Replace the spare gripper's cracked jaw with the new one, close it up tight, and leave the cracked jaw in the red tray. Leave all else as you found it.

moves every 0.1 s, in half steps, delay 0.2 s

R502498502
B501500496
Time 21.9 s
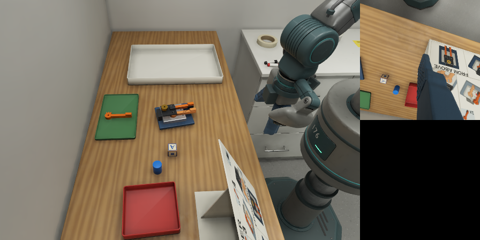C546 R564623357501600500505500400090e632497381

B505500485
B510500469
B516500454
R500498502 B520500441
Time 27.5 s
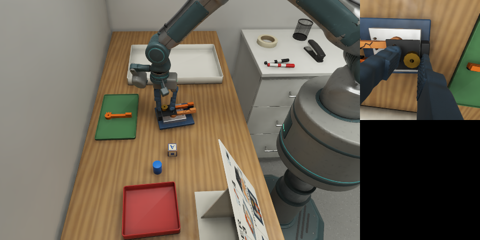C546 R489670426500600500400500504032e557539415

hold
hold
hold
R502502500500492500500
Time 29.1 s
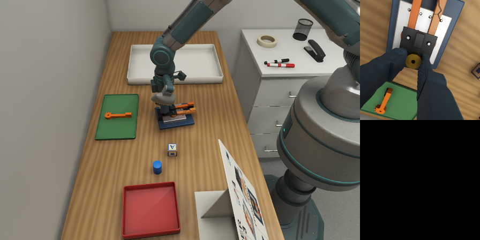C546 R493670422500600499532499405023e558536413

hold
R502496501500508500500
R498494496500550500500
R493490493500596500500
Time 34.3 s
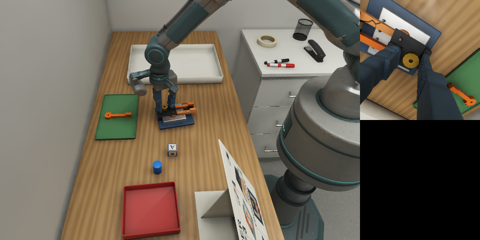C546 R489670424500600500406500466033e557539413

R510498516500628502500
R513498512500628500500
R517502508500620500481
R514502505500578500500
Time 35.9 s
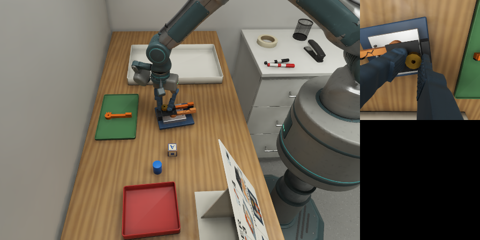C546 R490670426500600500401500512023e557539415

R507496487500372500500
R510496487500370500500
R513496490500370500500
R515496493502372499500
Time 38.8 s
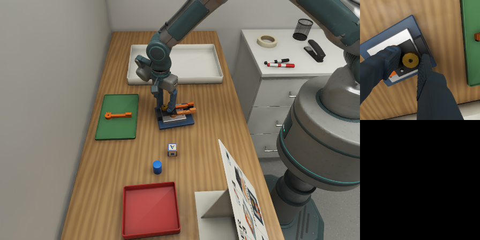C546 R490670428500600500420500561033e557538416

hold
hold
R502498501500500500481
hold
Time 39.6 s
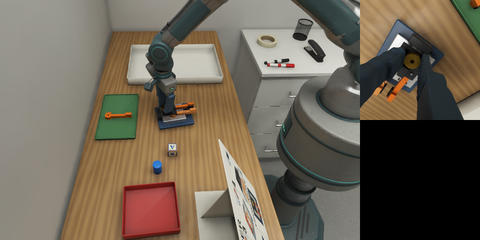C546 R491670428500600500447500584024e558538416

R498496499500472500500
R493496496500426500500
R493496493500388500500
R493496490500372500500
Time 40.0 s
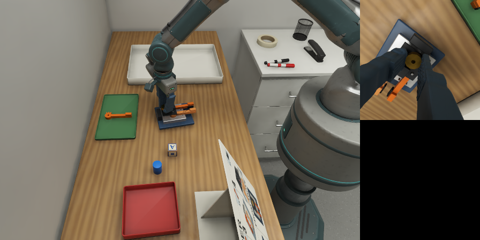C546 R491670428500600501442499581023e558538416

R495496489500370500500
R499496485500372500500
R502496486500372500500
R505496486500372500500
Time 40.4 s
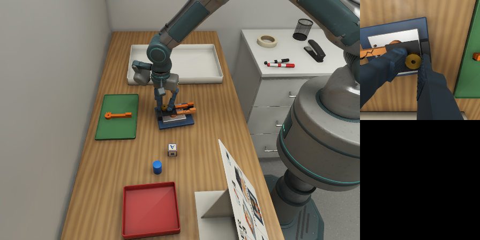C546 R489670426500600500401500512023e557538415

R509496486501372498500
R512496488503372499500
R514496491503372500500
R515496493502372499500
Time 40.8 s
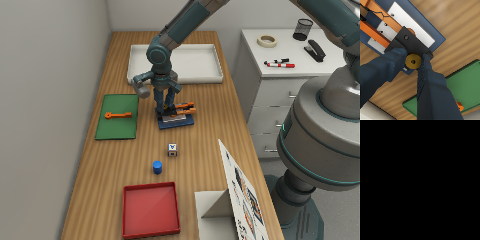C546 R490670424500600500429499430023e557538413

R518496496501372497500
R518496500502370498500
R516496502502398498515
R510496501503446499510
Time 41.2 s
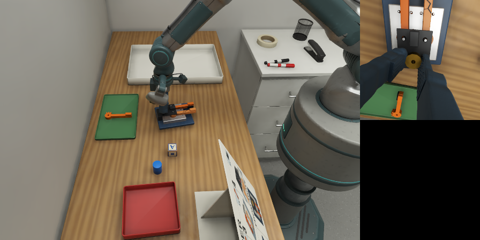C546 R492670422499600500510500401023e558536413

hold
hold
hold
hold
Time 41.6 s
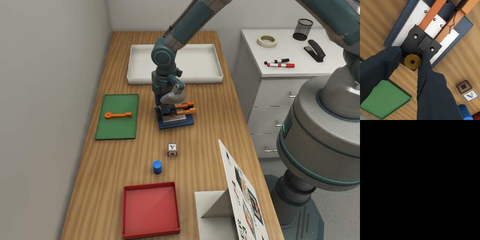C546 R493670422500600500554500416033e558536413

R500496500500526500500
R496494495499574502500
R490494494499612502500
R488496498498628499500
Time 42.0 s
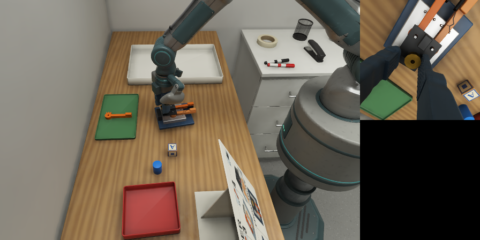C546 R493670422500600500549500413033e558536412

R487496504498630500500
R487496509500630502500
R490496514501628502500
R493498516498628501500
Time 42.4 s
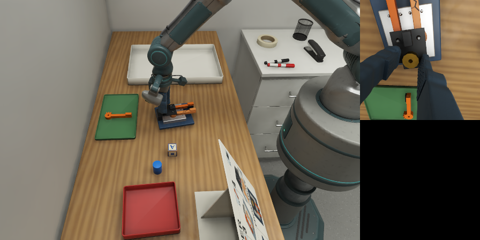C546 R490670422500600500469500405033e557537412

R497498517499628501500
R500498519499628502500
R502496518500628500500
R508496517500628500500
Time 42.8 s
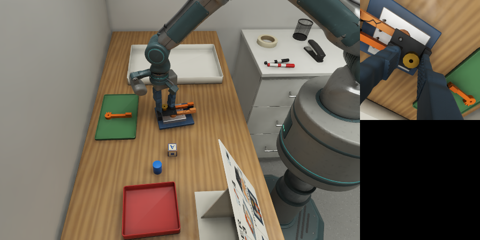C546 R489670425500600500406500465033e557538414

R511498513500628500500
R518500509499628503500
R516502507498602501481
R511500503500554500500
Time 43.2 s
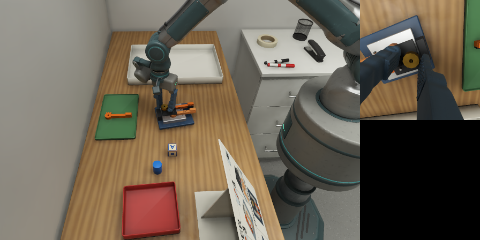C546 R489670428500600500414500551033e557538415

hold
hold
R502496501500500500500
hold
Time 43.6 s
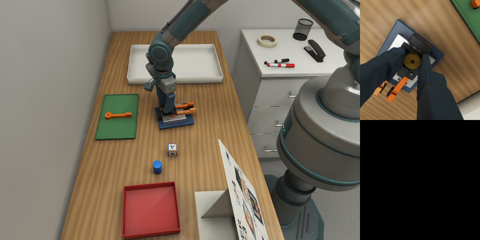C546 R491670428500600500446500584024e558538416

R498496499500474500500
R495496497500426500500
R493496493500386500500
R493496490500372500500
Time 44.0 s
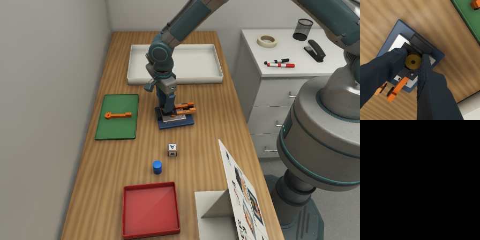C546 R491670428500600500442500581023e558538416

R497496488500372500500
R500496487500372500500
R502496486502372500500
R505496486502372500500
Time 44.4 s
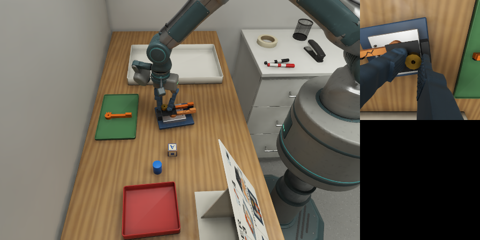C546 R489670426500600500401500512023e557538415

R508496488501372498500
R512496488501372498500
R514496491501372499500
R515496493502370499500
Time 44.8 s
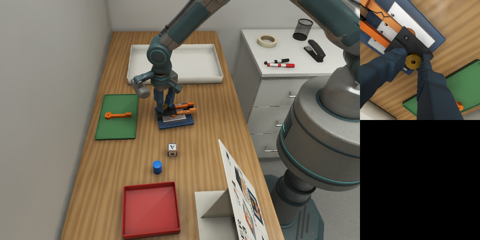C546 R490670424499600500428500430023e557538413

R516496496502370499500
R518496500502372498500
R514496501502400498514
R510496501503446499510
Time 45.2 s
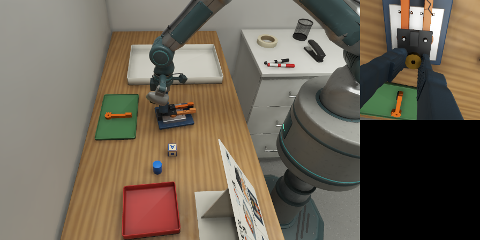C546 R492670422499600499511500401023e558536413

hold
hold
hold
hold
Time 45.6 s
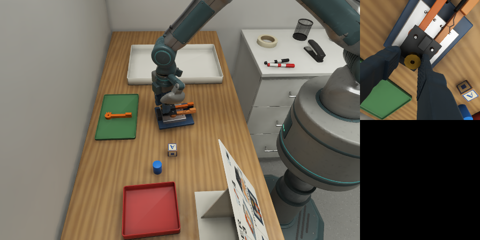C546 R494670422500600500554500416033e559535413

hold
hold
hold
R497496498499550502500
R492494495499600502500
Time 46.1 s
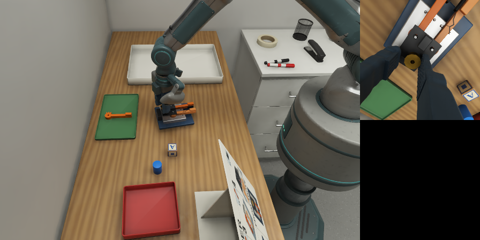C546 R493670422500600500554500416033e558536413

R487494496500626500500
R485494501498628500500
R486496508498628502500
R490496512498630502500
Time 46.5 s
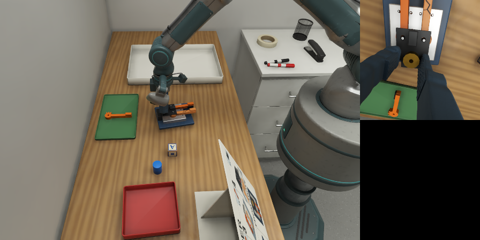C546 R491669422500600500491501400033e558536412

R493498514500628500500
R494498515500628500500
R499498517499628502500
R502496519499630502500
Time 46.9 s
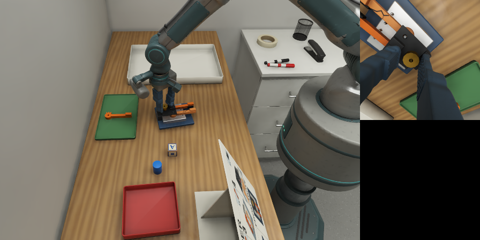C546 R489669424500600500417500445033e557538413

R506496518500628502500
R508498516500628500500
R515500511500628500500
R517500508498620501481
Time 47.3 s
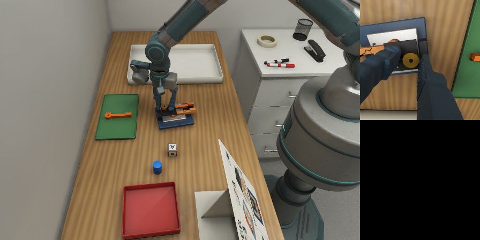C546 R489669427500600500405500531033e557539415

R514500505500578500500
R509498502500532500500
R503498499500506500500
hold
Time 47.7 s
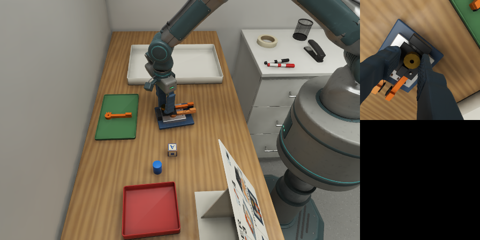C546 R491670429500600500446500584029e558538416

hold
R499496502500490500500
R496496500500450500500
R492496495500404500500
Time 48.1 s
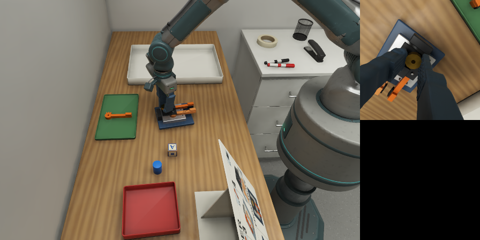C546 R491670428500600500447500585023e558538416

R492496491500376500500
R494496489500370500500
R495496487500370500500
R499496486500370500500
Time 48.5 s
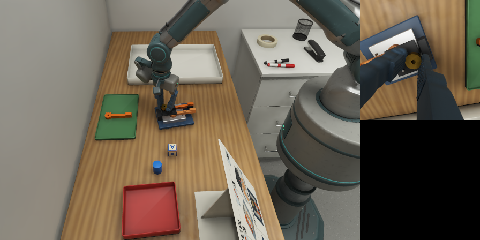C546 R490670427500600500406500535023e557538415

R504496486502370500500
R507496487502372500500
R510496489500372500500
R513496490501372498500
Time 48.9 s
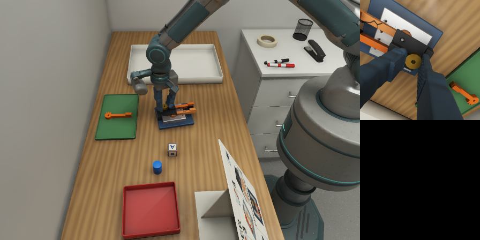C546 R489670425499600500415500447023e557538414

R515496493502372499500
R515496495502372499500
R516496498501372498500
R516496502502380498514
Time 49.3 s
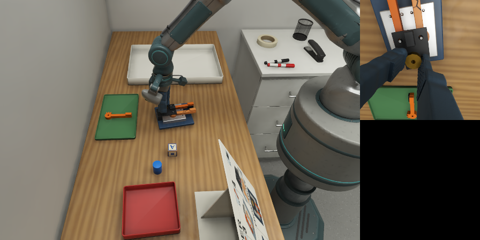C546 R491670423499600500488500401023e558537413

R512496503502420498510
hold
hold
R502498501500508500500
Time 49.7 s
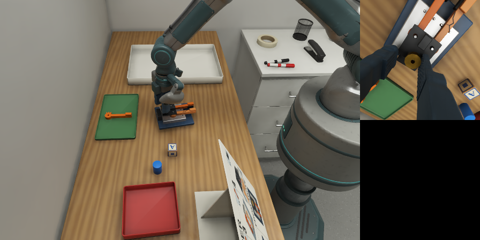C546 R493670422500600500554500416034e558536413

R497496498500550500500
R493494493500596500500
R489494495500624500500
R487496501500628502500
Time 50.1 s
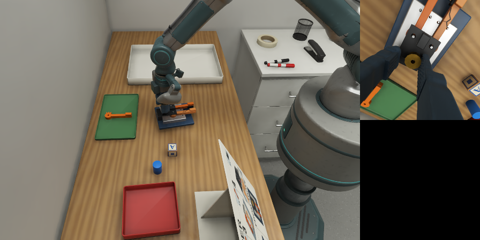C546 R493670422500600500534500406033e558536413

R486496508498630502500
R488496511498630500500
R491496515498628501500
R495498516500628500500
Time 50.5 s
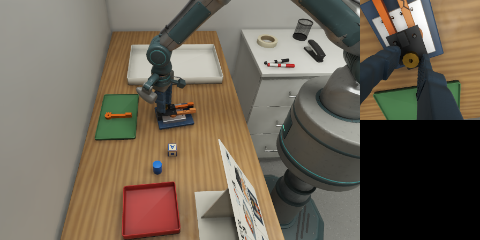C546 R489669422500600500448500414033e557537412

R499498517500628500500
R502498519500628500500
R506496518500628502500
R510496516500628502500
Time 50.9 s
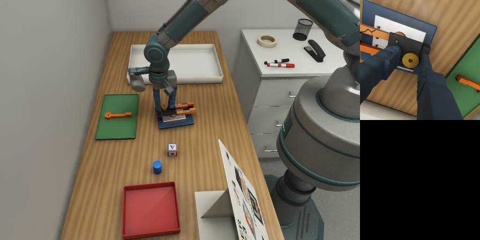C546 R488669426500600500401500487033e556539414

R515498511500628500500
R517502508500620500500
R514502505500580500500
hold
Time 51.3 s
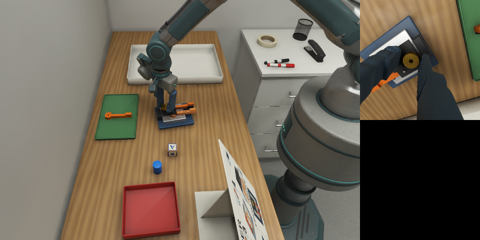C546 R490669428500600500428500569033e557538416

hold
hold
R503498499500500500481
hold
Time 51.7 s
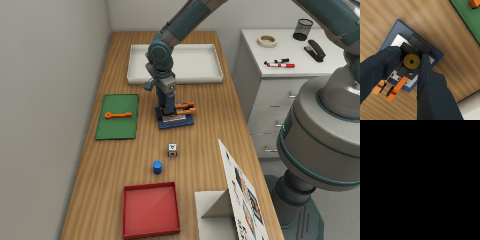C546 R491670429500600500446500584033e558538416

hold
hold
hold
hold
R499496502500472500500
